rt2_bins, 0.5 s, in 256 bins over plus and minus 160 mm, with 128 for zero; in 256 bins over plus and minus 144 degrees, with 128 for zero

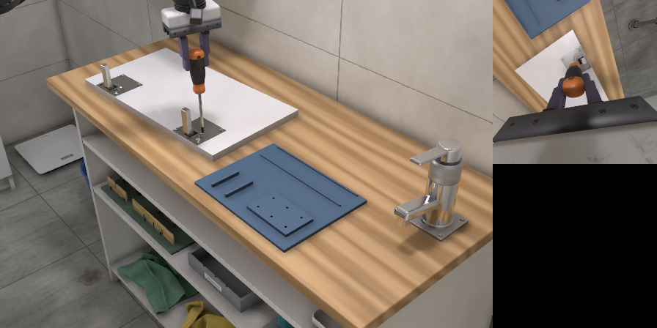R 784 238 203, 1 0 -100, -100 -9 -1, 31. Camera 481 -944 778, 27 78 -57, 94 -35 -4

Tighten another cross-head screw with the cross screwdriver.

0 130 127 124 128 128 97 205
